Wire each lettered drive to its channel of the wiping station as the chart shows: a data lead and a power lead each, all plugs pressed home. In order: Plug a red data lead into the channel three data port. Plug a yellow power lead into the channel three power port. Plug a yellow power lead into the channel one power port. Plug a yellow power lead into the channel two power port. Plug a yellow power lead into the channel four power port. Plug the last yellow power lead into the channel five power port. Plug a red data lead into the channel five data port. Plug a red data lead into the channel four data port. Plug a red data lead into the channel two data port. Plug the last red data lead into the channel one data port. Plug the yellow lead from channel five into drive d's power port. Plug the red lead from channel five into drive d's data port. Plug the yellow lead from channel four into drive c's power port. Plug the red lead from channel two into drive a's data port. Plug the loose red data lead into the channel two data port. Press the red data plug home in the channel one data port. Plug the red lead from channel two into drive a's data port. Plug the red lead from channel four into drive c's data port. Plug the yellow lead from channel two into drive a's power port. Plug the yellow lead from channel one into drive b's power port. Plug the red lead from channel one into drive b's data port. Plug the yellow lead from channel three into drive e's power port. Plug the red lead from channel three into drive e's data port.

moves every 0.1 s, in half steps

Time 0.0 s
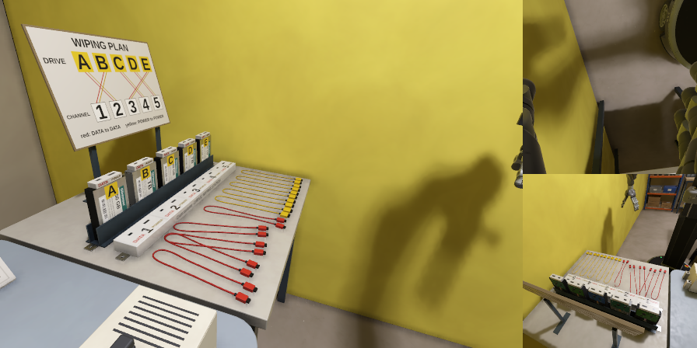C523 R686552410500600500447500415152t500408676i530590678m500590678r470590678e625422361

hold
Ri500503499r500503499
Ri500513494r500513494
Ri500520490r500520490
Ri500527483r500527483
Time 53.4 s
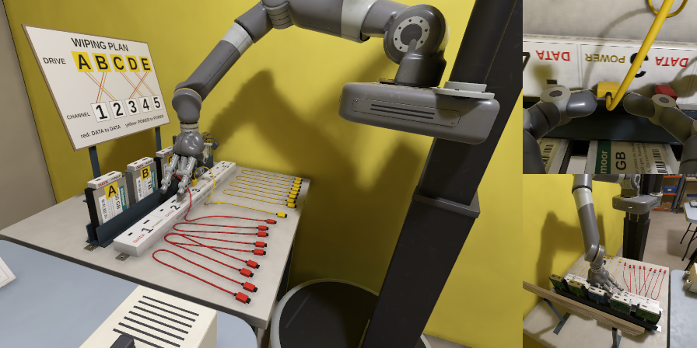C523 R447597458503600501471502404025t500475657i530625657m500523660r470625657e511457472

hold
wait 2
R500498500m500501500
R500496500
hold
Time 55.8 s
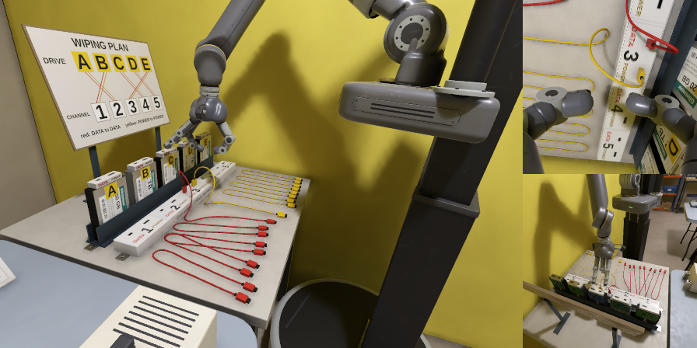C523 R464567448497600500403497523031t500472658i530625657m500526660r470626656e524420461

R591528507498570501500
R599540511501570502500
R601544512503570501500
R603544511502570499500
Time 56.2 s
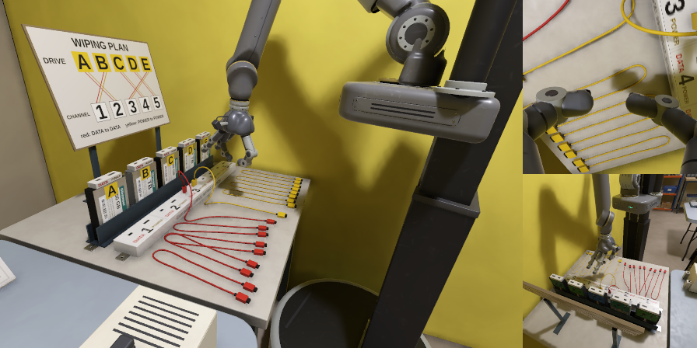C523 R487576450496600502429496571031t500472658i530625657m500526660r470625657e524414453

R604542513502570499500
R602542514502570499500
R602544514502570499500
R602544514502568499500
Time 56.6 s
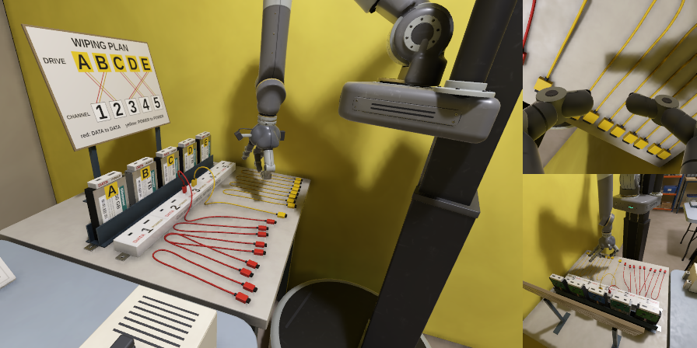C523 R507585453498600504470496595031t500472658i530625657m500526660r470625657e517417443

R602544514504568499500
R598542514504566499500
R583536510502556499500e476548520
R561526508502540499500e484536519
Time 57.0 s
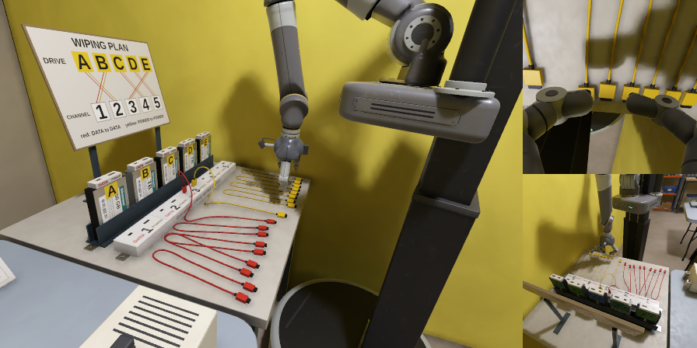C523 R530594456501600505523494597031t500472658i530625657m500526660r470625657e510428446

R536514505502524499500
hold
R504502499
hold
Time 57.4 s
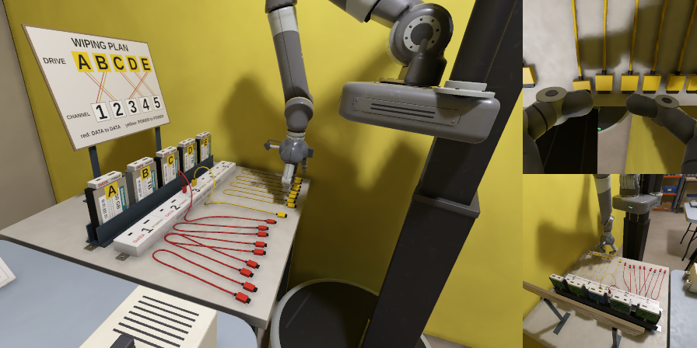C523 R533596457502600506530494595031t500472658i530625657m500526660r470625657e509430448

R500500500500500500500
R498502501
R497508499500498500500
R496518500500494500500
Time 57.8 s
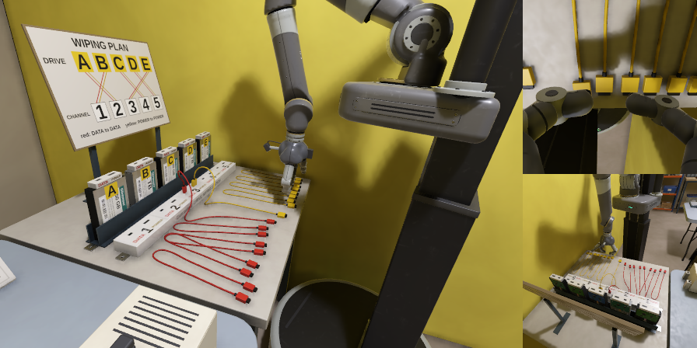C523 R533597457502600506529494595031t500472658i530625657m500526660r470625657e509431448

R494532500500488500500
R494542500500486500500
R494544500500488500500
R496540500500490500500
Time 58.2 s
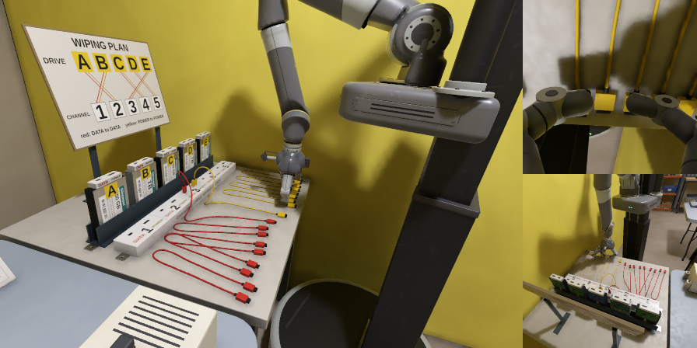C523 R531606457501600506520494598031t500472658i530625657m500526660r470625657e504441448

R499532498
R504522499500498500500
R509510496
R509502496
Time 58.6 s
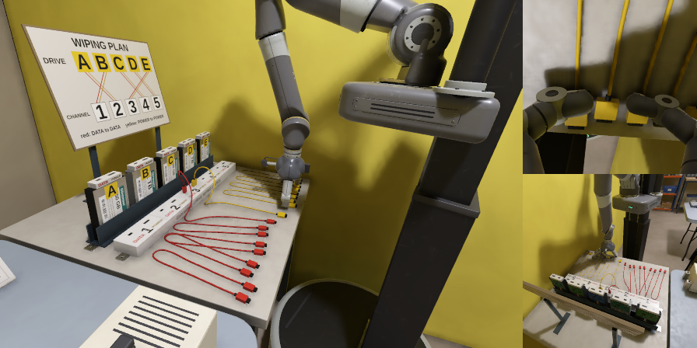C523 R532610456501600506518494598031t500472657i530625657m500526660r470625657e502447448

R508500499t500500501
hold
hold
hold
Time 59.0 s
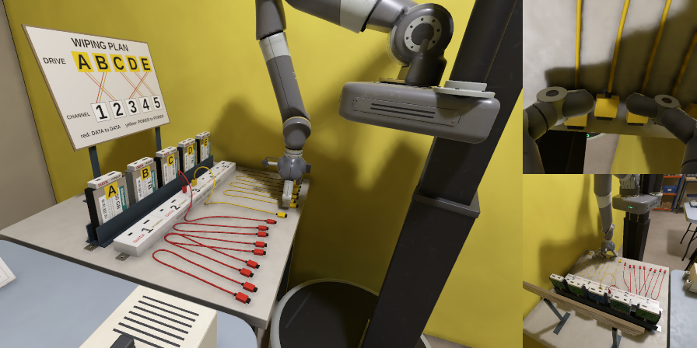C523 R533610456501600506518494598030t500472658i530625657m500526660r470625657e502447448

R502502499500510500500t500500501e496500495
R500502500500520500500t500504500m500496500e500502500
Rt500505500m500495500
R498500501503504501500
